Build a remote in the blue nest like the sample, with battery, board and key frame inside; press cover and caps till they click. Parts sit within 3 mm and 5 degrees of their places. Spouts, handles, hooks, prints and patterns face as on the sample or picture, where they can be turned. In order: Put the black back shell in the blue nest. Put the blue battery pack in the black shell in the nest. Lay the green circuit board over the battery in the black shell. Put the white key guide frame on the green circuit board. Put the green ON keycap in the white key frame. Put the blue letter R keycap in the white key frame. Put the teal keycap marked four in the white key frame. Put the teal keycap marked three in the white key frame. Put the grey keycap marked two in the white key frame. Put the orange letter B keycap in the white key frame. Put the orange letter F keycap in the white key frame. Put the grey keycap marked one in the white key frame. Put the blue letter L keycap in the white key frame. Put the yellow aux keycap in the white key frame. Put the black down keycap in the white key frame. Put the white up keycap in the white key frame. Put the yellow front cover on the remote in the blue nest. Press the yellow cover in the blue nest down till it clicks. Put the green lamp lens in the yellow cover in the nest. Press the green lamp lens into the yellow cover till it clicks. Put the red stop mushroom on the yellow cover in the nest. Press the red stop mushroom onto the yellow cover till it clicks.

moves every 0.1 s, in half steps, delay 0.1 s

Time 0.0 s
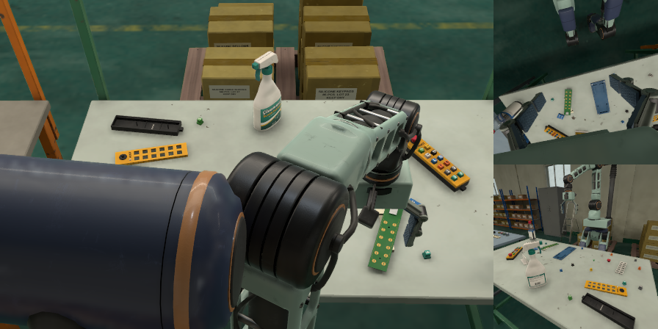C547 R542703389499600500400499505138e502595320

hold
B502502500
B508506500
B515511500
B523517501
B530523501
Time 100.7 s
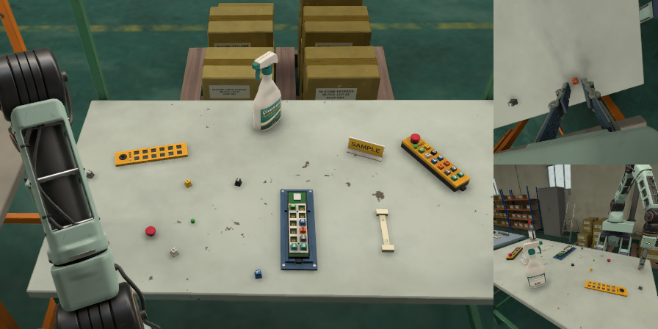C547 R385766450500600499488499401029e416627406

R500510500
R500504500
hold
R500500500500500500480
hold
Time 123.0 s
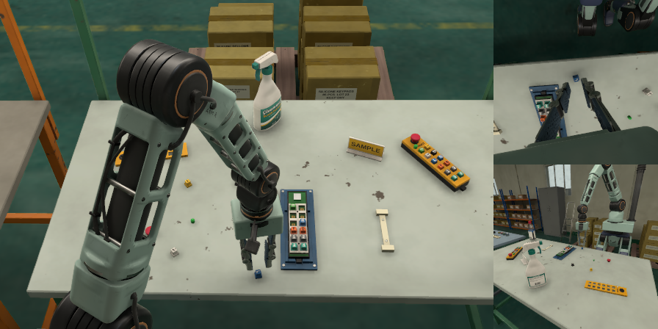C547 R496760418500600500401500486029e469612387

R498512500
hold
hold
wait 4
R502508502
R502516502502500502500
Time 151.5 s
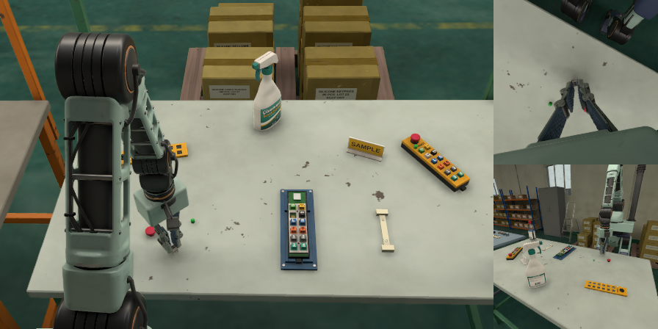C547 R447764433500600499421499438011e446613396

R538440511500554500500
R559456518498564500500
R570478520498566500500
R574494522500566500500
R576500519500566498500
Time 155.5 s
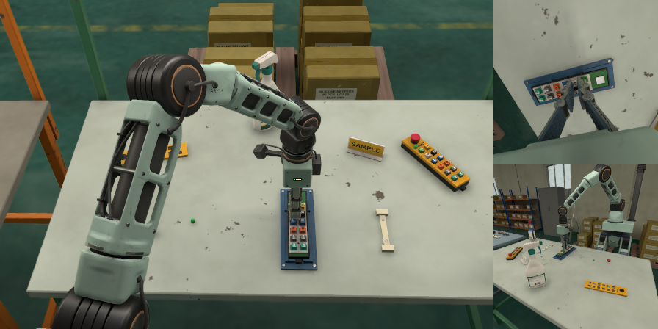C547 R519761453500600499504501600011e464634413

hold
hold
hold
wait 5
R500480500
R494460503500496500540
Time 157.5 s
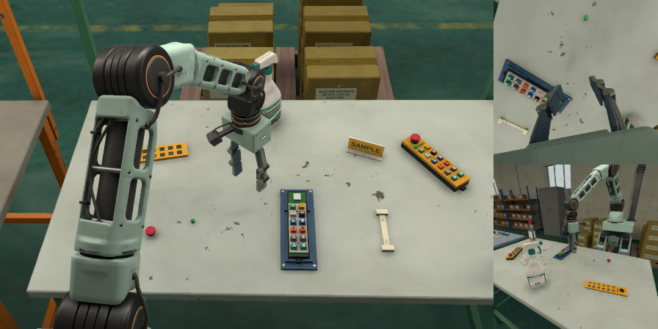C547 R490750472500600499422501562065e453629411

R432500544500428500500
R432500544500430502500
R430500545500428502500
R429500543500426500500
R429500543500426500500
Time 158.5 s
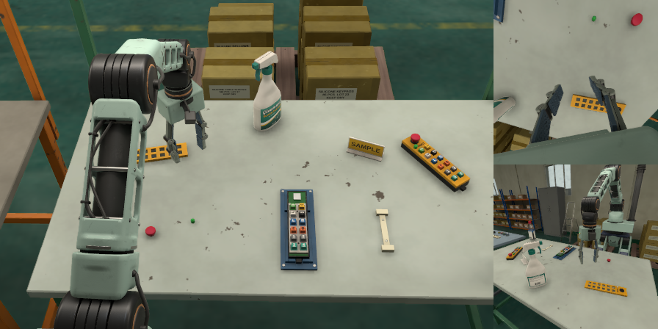C547 R452750495500600498424499435065e447638419

R431500542500428502500
R431504542500428500500
R431512542502428500500
R435524542502430502500
R450544532500444502500
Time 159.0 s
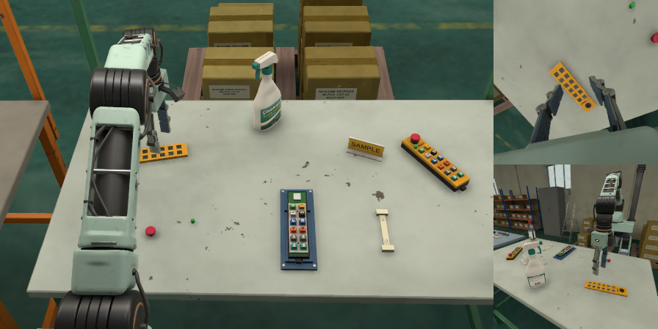C547 R433751507500600499483499402065e441651426

R469560521500460500500
R483556511502476500500
R495542505502490500500
R500522502
R500510500
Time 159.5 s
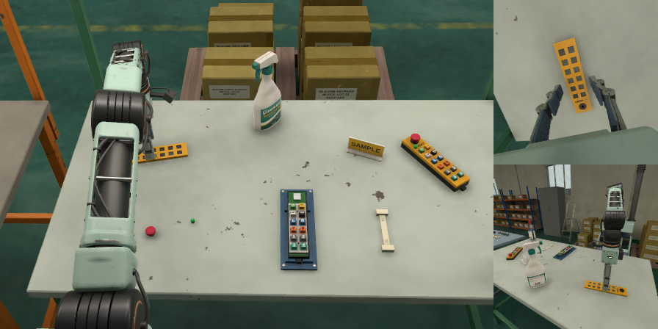C547 R426764512500600499516499401065e438666430

R500502500
hold
hold
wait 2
R500510500
R500518500500500502500
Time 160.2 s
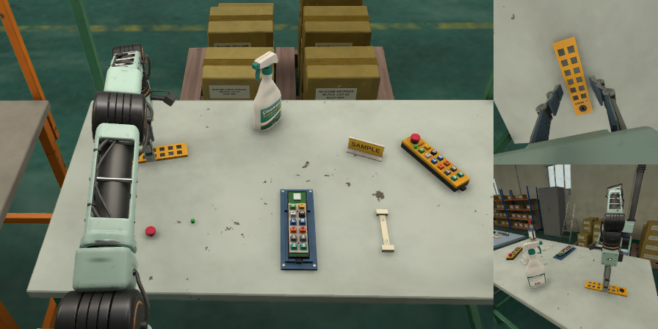C547 R426766512500600499516499401065e438666431

R500520500
R500516500
R500510500
R500504500
hold
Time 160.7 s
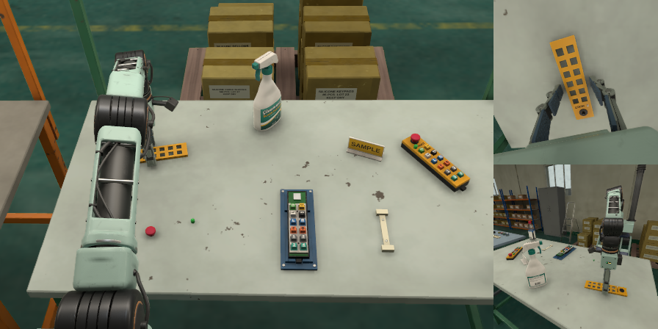C547 R426770512499600499516500401065e438669431

R500500500500500500479
hold
hold
hold
R500500500500500500495
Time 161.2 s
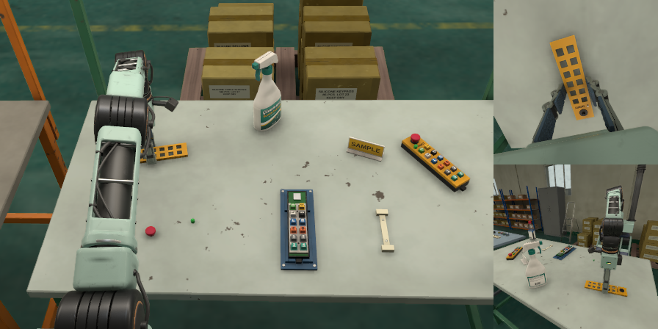C547 R426770512499600500516500401047e438669431

hold
hold
hold
R500482500
R502458500500502500500
R504432497500508500500
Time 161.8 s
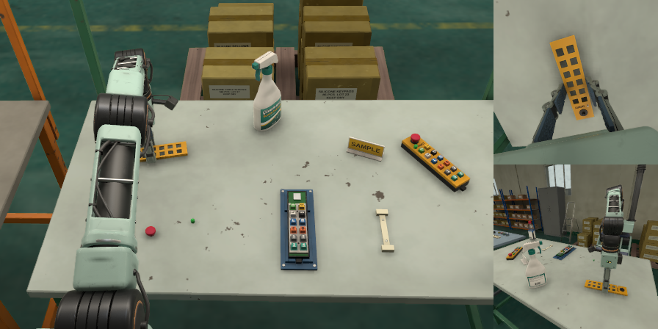C547 R426767512499600500516500401047e438668431

R511422492498516500500
R533426479498528500500
R557442461498538500500
R574466451500544500500
R579488446500546500500
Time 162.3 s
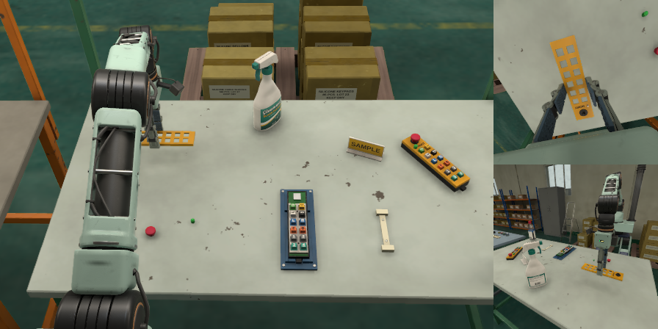C547 R435749507499600500491500400047e442650426

R585500443498546500500
R585500443498544500500
R587500443498544498500
R583500443498544500500e520462471
R585500445498544500500e520468473
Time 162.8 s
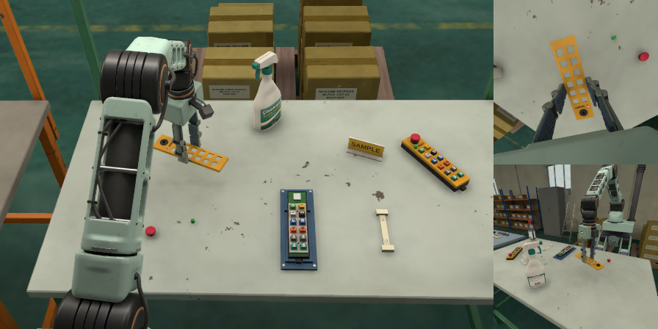C547 R458749491500600500450500413047e452635416

R585500445500544500500
R587500443500546498500
R585498443498544498500
R583500443498544500500
R585500443498544500500
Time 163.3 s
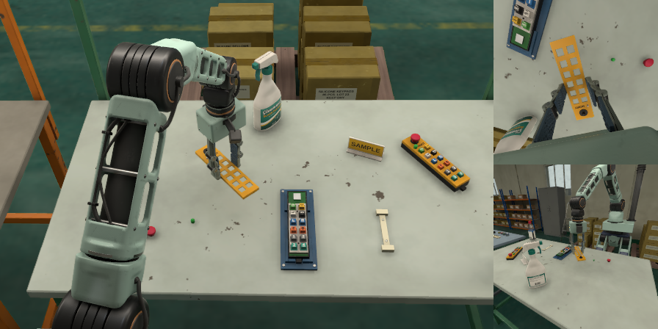C547 R481749476500600500419500442047e458627409

R585500443500544500500
R585500445500544498500
R585500443500546498500
R583500443498544500500
R585504445500540500500
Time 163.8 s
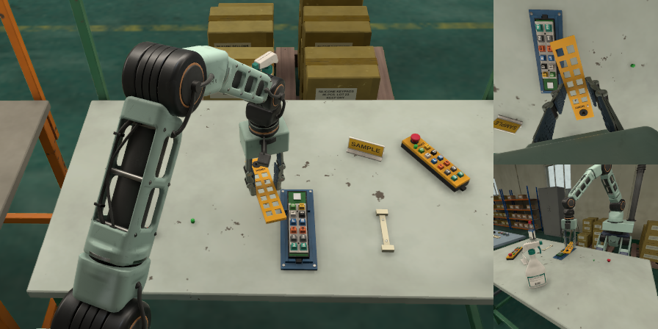C547 R503749460500600500402500480047e466623403

R581514448500536500500
R563530459500526498500
R540544472500514498500
R518542487
R506530497
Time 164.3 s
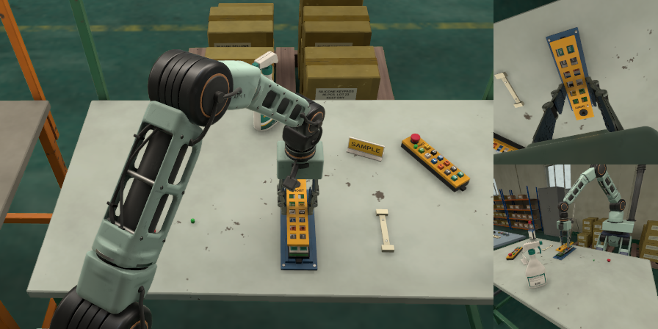C547 R520756449500600500400500505047e475626401

R500516500
R498508500
hold
hold
hold
hold
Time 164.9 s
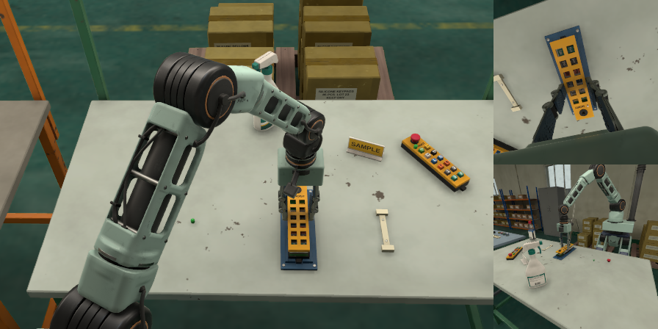C547 R520759449500600500400500504047e476628403

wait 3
R502500500500500502500
R502502500
R502506500
R500508500
R500512500
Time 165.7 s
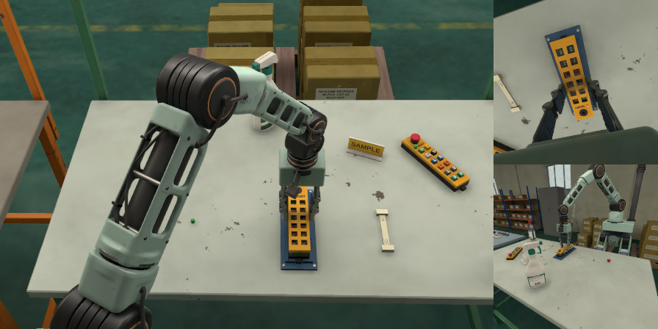C547 R520760449499600500400499504047e477629403

R500516500
R500516500
R500512500
R500506500
R500508500500500500510
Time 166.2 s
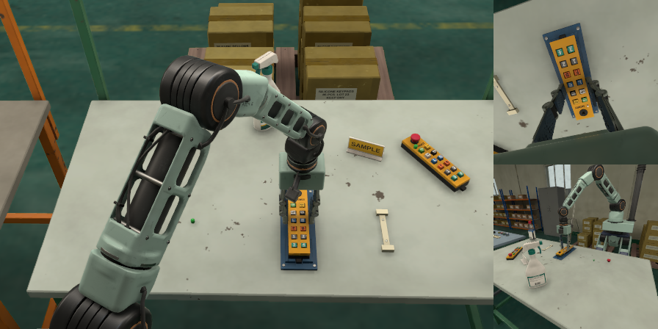C547 R520763449499600500400499504047e478631404

R500508500500500500508
hold
hold
hold
hold
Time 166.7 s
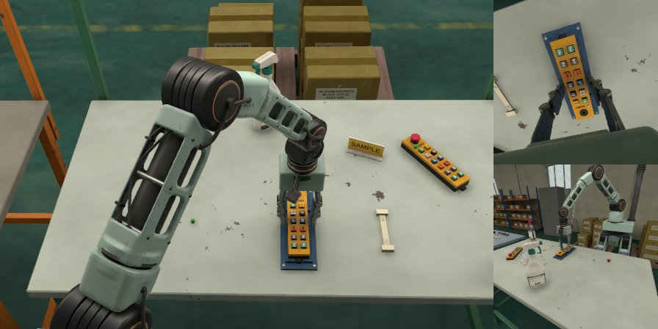C547 R520764449499600500400499504057e478631404

hold
hold
hold
R500490500
R500482500500500500482
R500484500
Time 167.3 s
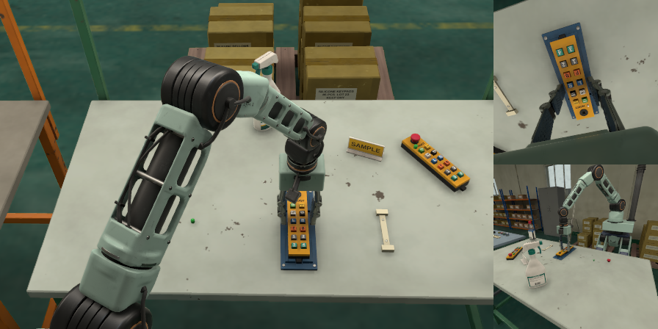C547 R520763449499600500400499504055e478631404

hold
hold
hold
R500504500
R500506500
R500506500
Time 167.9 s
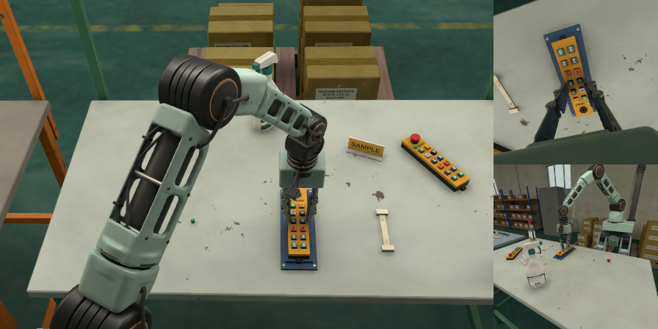C547 R520761449499600500400499504037e478630403

R500506500
hold
hold
R500512500
R500520500
R500528500
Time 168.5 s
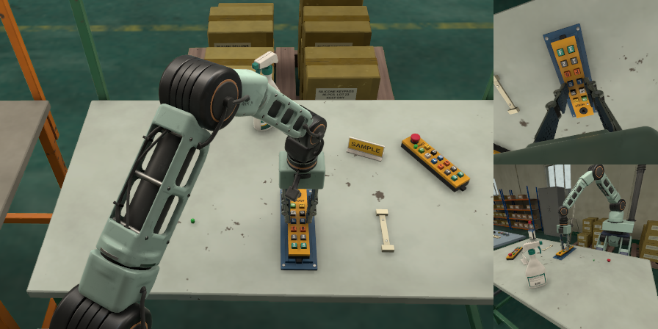C547 R520762449499600500400499504037e478630404

R498534500
R498536500498500500497
R498540500498500500508
hold
R498538500
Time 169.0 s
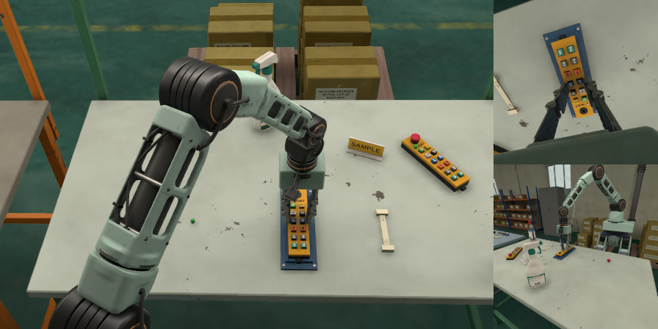C547 R520762449499600500400499504037e478631404

R498526500
R498512500
R498506500500500500490
R498502500
hold
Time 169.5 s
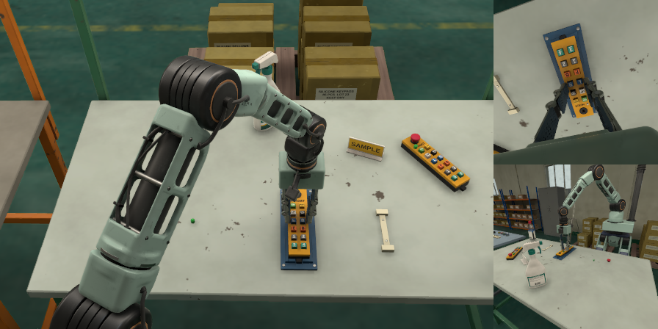C547 R520762449500600500400500504035e478630404

R500504500500500500505
hold
hold
hold
hold
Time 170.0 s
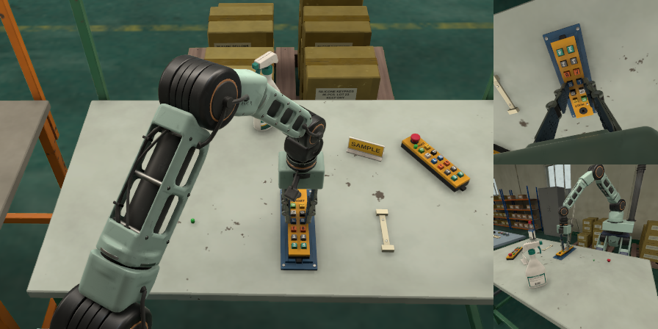C547 R520762449500600500400500504036e478630404

hold
R500484500
R494464501498500500490
R470452502494498501491
R442456506488498500500
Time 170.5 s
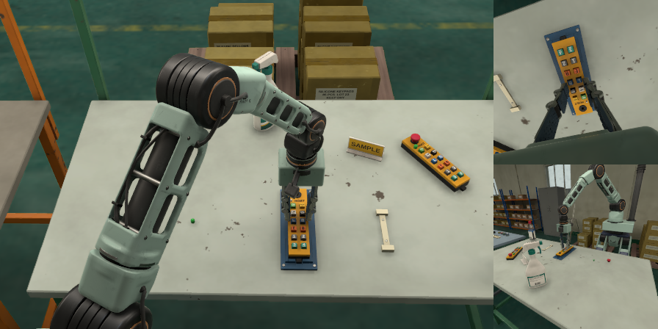C547 R520758449499600499400499504036e476628402

R423472509482498499500
R410490509478496499500
R406500510478496499500
R406502510478496499500
R410500509478496499500
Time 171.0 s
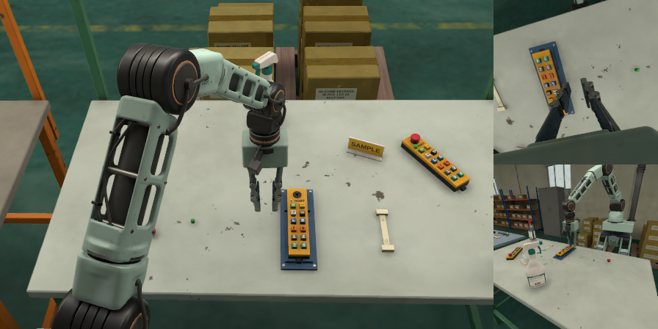C547 R499752451500599483400501501027e462626407

R410500509478496501500
R406500510476498501500e448530532
R410502509478498501500
R406506510478496501500
R412514507478496501500
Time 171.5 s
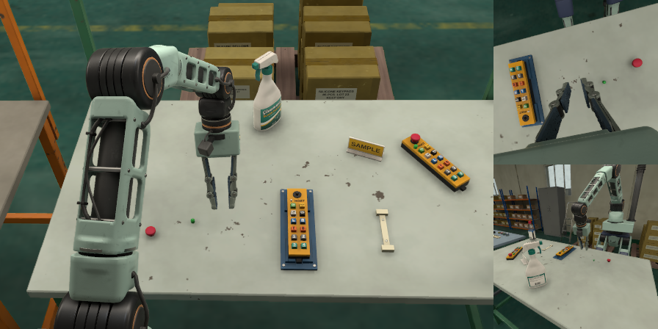C547 R474752454501593463400501498027e448632415

R428534506480498501500
R448550506484500500500
R472550502490500501500
R490538501
R500522500
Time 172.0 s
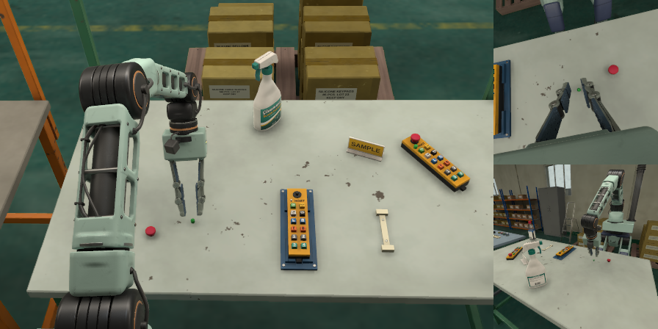C547 R457761456502585448400500496027e441647424

R500512500
hold
hold
hold
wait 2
R500510500
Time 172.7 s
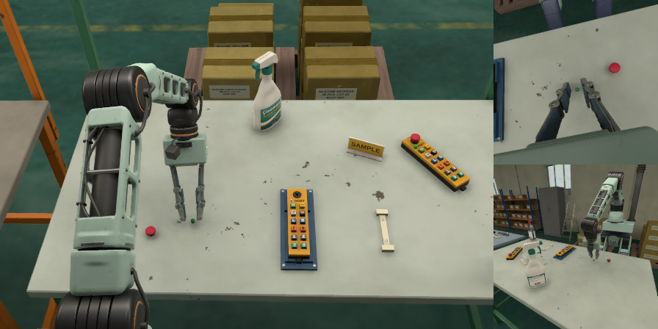C547 R457764456502586448400499496027e441649425

R502520502500498498500
R502520502
R500516500500500500500
R500510498
R500506500
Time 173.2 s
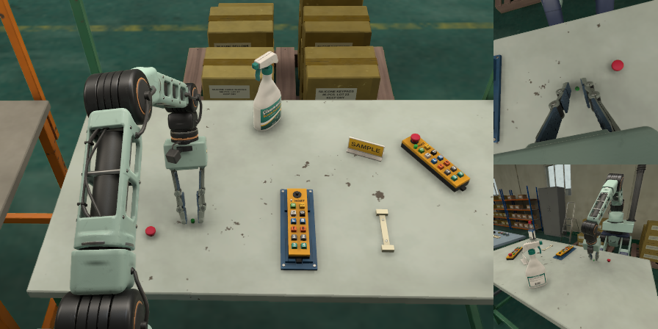C547 R457768456503585448400500495027e441651426

hold
R500500500500500500481
hold
hold
hold
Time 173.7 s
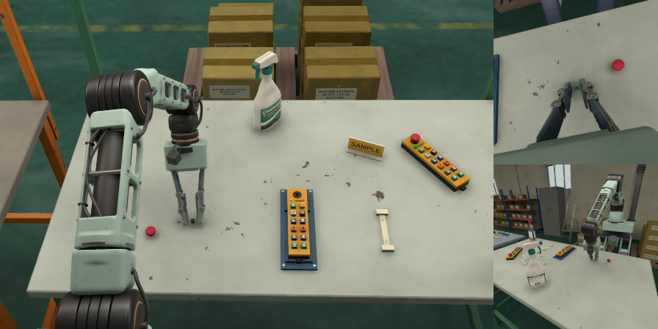C547 R457769456502585448400500495016e441652426

R500500500500500500497
hold
hold
hold
R500482500
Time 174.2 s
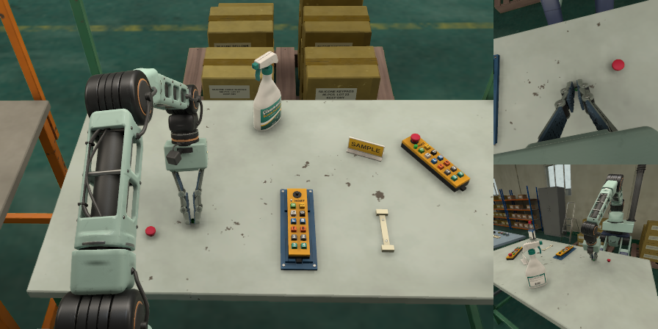C547 R457769456502585448400500495009e441652426

R500460500
R506434501500498500500
R517422504500496500500
R546428508500494500500
R574450509500492500500
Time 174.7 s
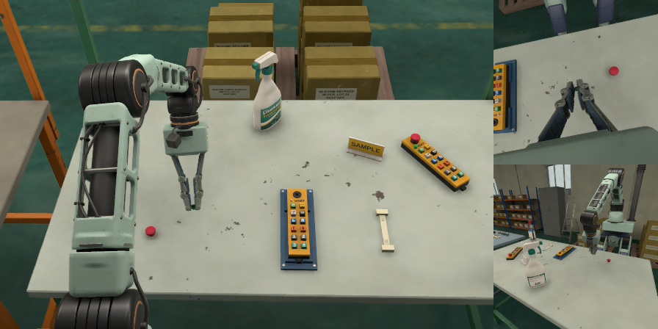C547 R460754456504586449400500493009e442644422

R593474513498492500500
R597492514498492500500
R599502514500492500500
R599502512500492500500
R599500514500492500500
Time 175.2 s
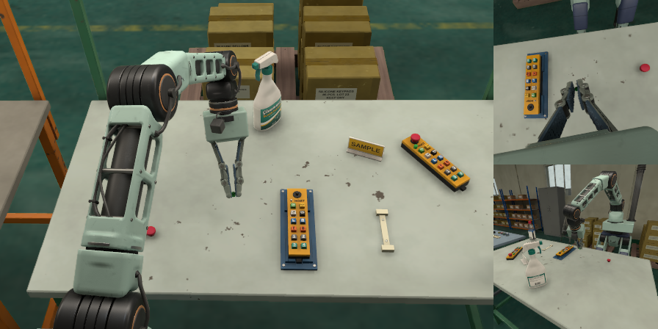C547 R486749460507586449401499486009e452646423

R599502514500492498500
R599504514500492498500
R595510512500494500500
R576524511502494500500
R552538509
